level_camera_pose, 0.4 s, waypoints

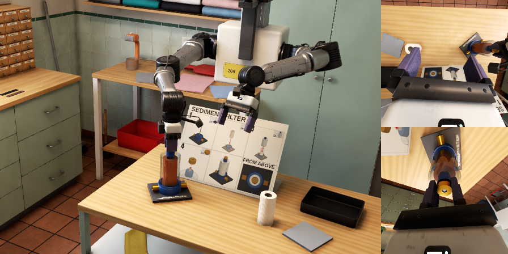R -38 711 1530, 0 100 0, 20 0 -98, 29. L 177 579 1440, -29 87 -40, -81 0 58, 94. Base. Camera 911, 2 38 92, 100 -5 0
R490678633500600500520500402029 L544645610471587460419500558094 B500500500

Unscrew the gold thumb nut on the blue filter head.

R491678633500600500592500462017
